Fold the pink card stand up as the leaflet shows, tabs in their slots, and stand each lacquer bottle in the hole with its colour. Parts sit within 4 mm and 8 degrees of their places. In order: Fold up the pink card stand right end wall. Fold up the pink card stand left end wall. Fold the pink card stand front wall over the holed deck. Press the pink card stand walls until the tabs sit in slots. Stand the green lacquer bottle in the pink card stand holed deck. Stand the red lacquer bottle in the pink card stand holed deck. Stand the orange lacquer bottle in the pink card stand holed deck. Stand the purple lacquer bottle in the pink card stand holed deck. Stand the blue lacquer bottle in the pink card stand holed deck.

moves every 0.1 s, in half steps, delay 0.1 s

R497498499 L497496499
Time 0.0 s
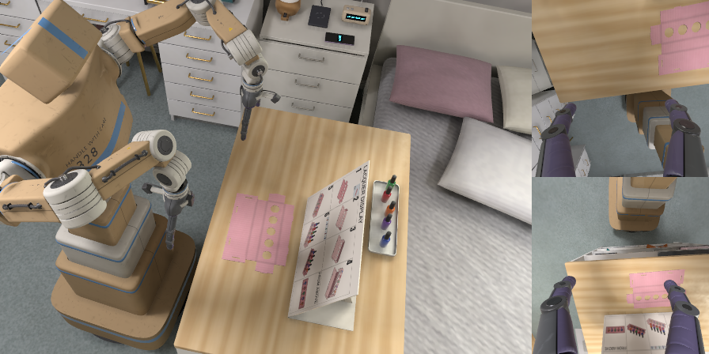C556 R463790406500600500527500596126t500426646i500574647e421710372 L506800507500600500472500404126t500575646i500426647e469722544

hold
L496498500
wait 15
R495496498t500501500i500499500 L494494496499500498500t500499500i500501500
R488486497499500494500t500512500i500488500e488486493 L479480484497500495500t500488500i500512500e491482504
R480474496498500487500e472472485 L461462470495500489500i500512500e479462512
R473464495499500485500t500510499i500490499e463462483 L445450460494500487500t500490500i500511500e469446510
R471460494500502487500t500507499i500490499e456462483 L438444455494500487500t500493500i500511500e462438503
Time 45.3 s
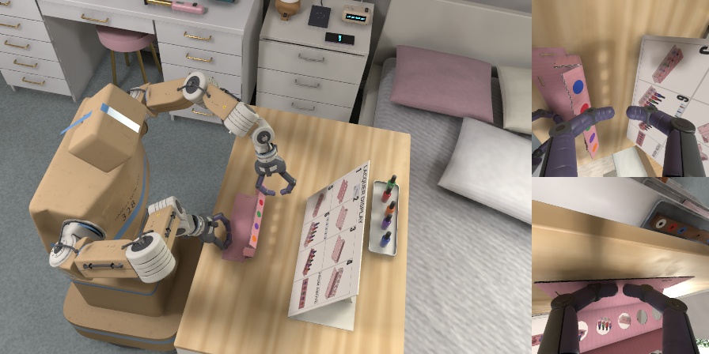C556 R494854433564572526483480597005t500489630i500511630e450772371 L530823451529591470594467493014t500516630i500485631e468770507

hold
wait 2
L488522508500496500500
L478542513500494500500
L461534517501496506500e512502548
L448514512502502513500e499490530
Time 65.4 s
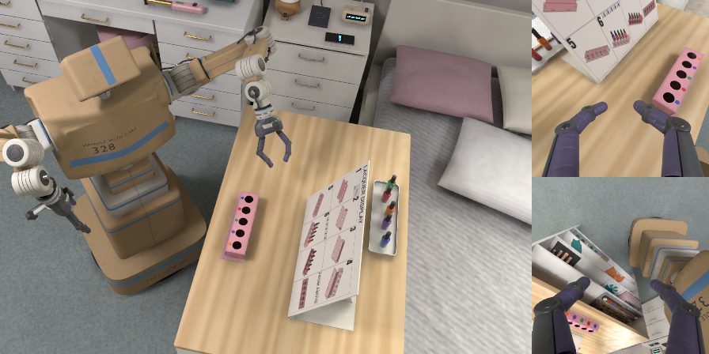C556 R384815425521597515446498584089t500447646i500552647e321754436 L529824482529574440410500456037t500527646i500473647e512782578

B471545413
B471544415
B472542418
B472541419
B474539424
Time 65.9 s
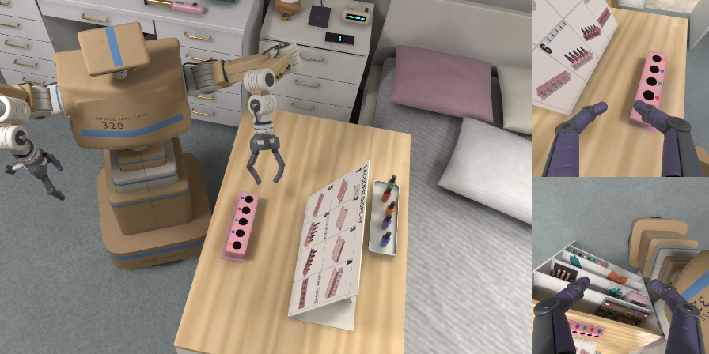C556 R365815453525597508474499597089t500447646i500552647e308754484 L520824464510574433401500486037t500527646i500473647e533782560

B475537428
B477534433
B478532437
B480529443
B481527448
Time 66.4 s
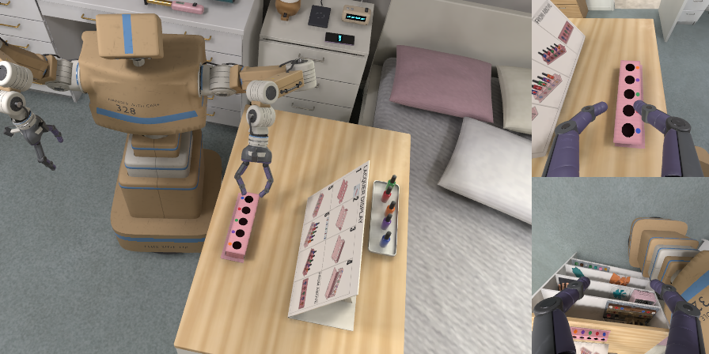C556 R356815479526597502499498600089t500447646i500552647e308754525 L509824452493574433401500511037t500527646i500473647e545782541

B484523455
B486520461
B488517467
B491513474
B493509481
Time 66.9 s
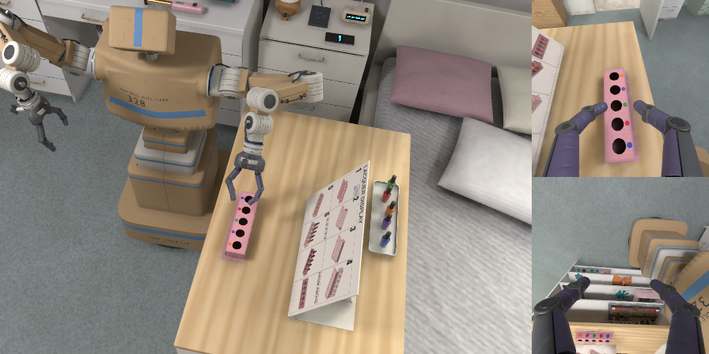C556 R354815496526597498513498599089t500447646i500552647e314754550 L502824446483574435403500525037t500527646i500473647e551782528

B496506488
hold
hold
hold
hold
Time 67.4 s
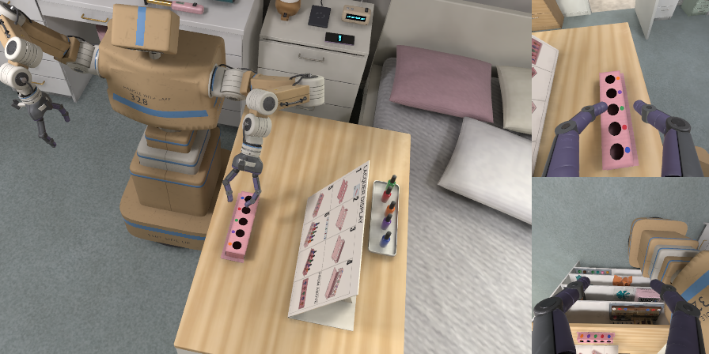C556 R354815499526597497516498599089t500447646i500552647e316754555 L500824445481574435404500528037t500527646i500473647e552782525

hold
L529508506488502503500
L561522510477502507500e556606542
L587528522473500509500e563640565
L600524531475498508500e546640580
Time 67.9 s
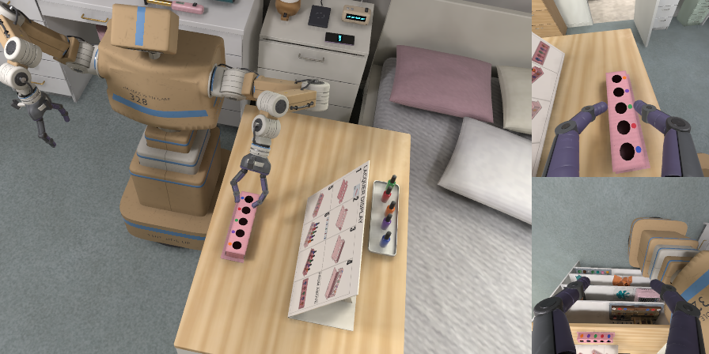C556 R354815499526597497516498599089t500447646i500552647e316754555 L508827446478566428404500529037t500527646i500473647e558792529

Re505500496 L600512540480494505500e529610586
L597500548489490501500e515574582
L595492558499484498500e507532565
L591486563504480500500e504516558
L587484564506474499500e503494556
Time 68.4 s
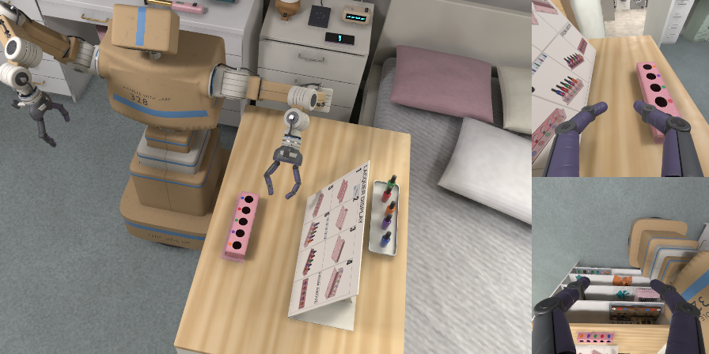C556 R354815499526597497516498599089t500447646i500552647e316754555 L534828458483557420402500521037t500527646i500473647e565818550

L588484566509470500500e502474564
Re498498496 L586482567511468499500e498456568
L583482564511466499500e495452567
L583484562511466499500e489446563
L588484557509468500500e483446562
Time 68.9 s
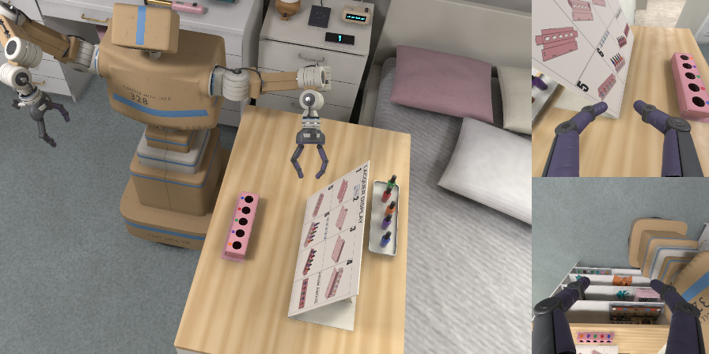C556 R354816499526597497516498599089t500447646i500552647e316754555 L557825475505563423400500494037t500527646i500473647e564812568

L592484551507470501500e479442557
L597486548507472501500e474436553
L601488542507476501500e474434542
L605492533504478500500e475434526
L607496523504482500500e484448503
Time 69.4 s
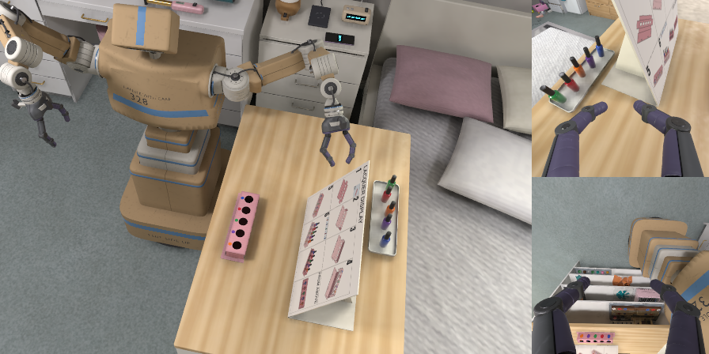C556 R354815499526597497516498599089t500447646i500552647e316754555 L583822487521569431405499470037t500527646i500473647e559796583

L608498516502486499500e497466481
L608504507502490499500e506476466
L610512497e503464452
L608516489500498500500e500452436
L603516488499502498500e503462420
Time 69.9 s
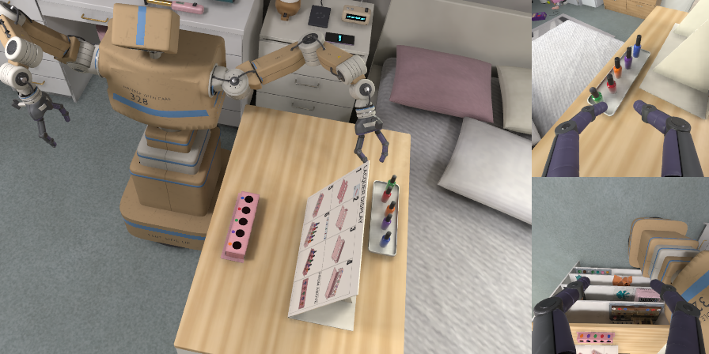C556 R354815499526597497516498599089t500447646i500552647e316754555 L612824488526571435407499462037t500527646i500473647e557785577

L582514489e509486427
L554512492499502498500e510504444
L531506496e507508465
L515502499499500498500e504506480
L504500500e501504493
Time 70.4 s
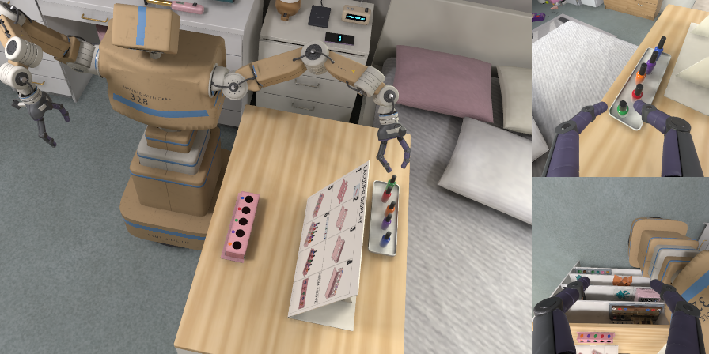C556 R354815499526597497516499599089t500447646i500552647e316754555 L628827486525571434407500464037t500527646i500473647e558780561

hold
hold
hold
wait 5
L496494502
hold
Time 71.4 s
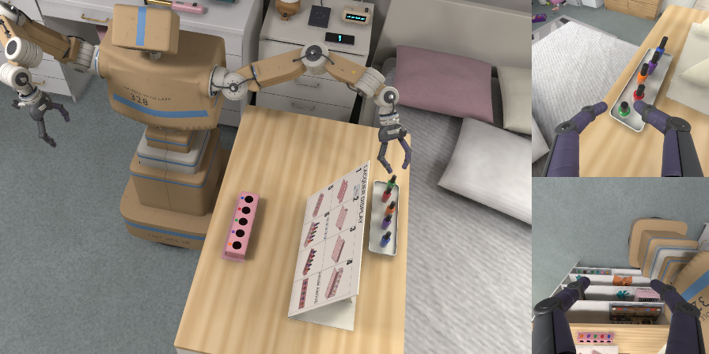C556 R354815499526597497516498599089t500447646i500552647e316755555 L628827485526571434407500464037t500527646i500473647e558781561

hold
hold
L495508498t500495500i500505500
L492524493500498500500e502504504
L492536488500496500500t500495500i500505500e504506503
L495540489t500495500i500505500e503508501
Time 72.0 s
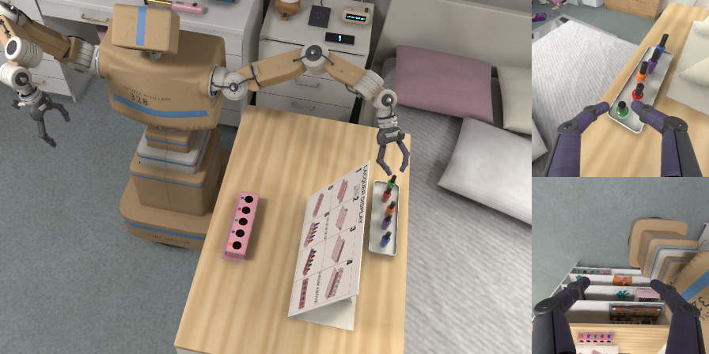C556 R354815499526597497516498599089t500447646i500552647e316755555 L627831484526571435407500463029t500523646i500477647e558781561

L496534491500498500500t500495500i500505500e503508496
L497524495500496500500t500495500i500505500e503506496
L499510498t500495500i500505500e501502497
L499502503t500495500i500505500e499500498
Lt500495500i500505500e497496495
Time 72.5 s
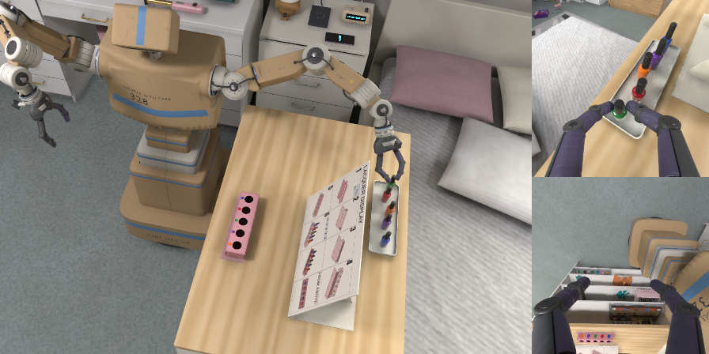C556 R354815499526597497516498599089t500447646i500552647e316754555 L627838482528571435408500461015t500515646i500484647e559782561

Lt500495500i500501500
Lt500496498i500507497
Lt500493496i500514494
Lt500490495i500520491
Li500518492
